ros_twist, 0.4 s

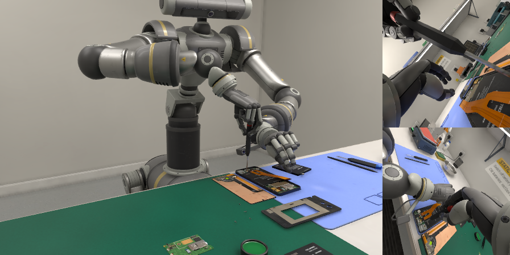R 671 -140 115, 9 2 -100, 82 57 8, 2, tips 13 32 104, 20 47 106, 5 46 105, -8 36 47, -19 35 43. L 781 -107 55, 82 -10 -57, -48 43 -77, 19, tips 13 -24 104, 20 -55 105, 6 -55 105, -8 -34 56, -18 -32 50. Camera 1250 -619 298, -86 46 -23, 48 88 0

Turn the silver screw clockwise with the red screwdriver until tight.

right_twist: {linear: {x: 0.005, y: -0.003, z: 0.002}, angular: {x: -0.01, y: 0.00, z: 1.37}}
right_gripper: {position: 0.000}
right_thumb: {thumb_x: 0.000, thumb_y: 0.000, thumb_z: 0.000}
right_index: {index_x: 0.000, index_y: 0.000, index_z: 0.000}
right_middle: {middle_x: 0.000, middle_y: 0.000, middle_z: 0.000}
right_ring: {ring_x: 0.000, ring_y: 0.000, ring_z: 0.000}
right_little: {little_x: 0.000, little_y: 0.000, little_z: 0.000}
left_twist: {linear: {x: 0.000, y: -0.001, z: 0.000}, angular: {x: 0.00, y: 0.00, z: 0.00}}
left_gripper: {position: 0.019}
left_thumb: {thumb_x: 0.000, thumb_y: 0.000, thumb_z: 0.000}
left_index: {index_x: 0.000, index_y: 0.000, index_z: 0.000}
left_middle: {middle_x: 0.000, middle_y: 0.000, middle_z: 0.000}
left_ring: {ring_x: 0.000, ring_y: 0.000, ring_z: 0.000}
left_little: {little_x: 0.000, little_y: 0.000, little_z: 0.000}
